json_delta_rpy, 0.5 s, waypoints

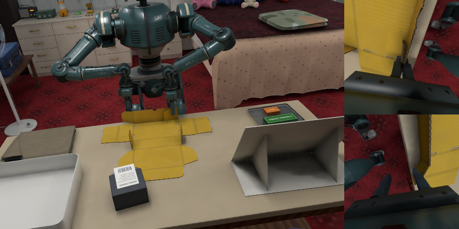R 275 -143 855, 12 -1 -99, 99 -5 12, 58. L 357 74 846, 13 0 -99, -99 5 -13, 6. Base. Camera 1644 -45 1593, -86 8 -51, 13 99 -8

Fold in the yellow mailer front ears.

{"right": {"position": {"x": 48.2, "y": -31.2, "z": -10.7}, "rotation": {"roll": 0.0, "pitch": 0.3, "yaw": 0.4}}, "left": {"position": {"x": -0.4, "y": -0.4, "z": -0.1}, "rotation": {"roll": 0.0, "pitch": 0.1, "yaw": 0.0}, "grip": 0.00}, "base": {"forward": -0.1, "left": 0.0, "turn_left": 0.0}}
